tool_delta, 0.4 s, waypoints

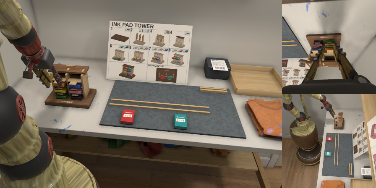R -341 521 808, 5 90 44, -99 0 11, 35. Base. Camera 662, 1 58 82, 100 -3 0

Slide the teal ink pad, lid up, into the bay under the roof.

R535348503500516501523
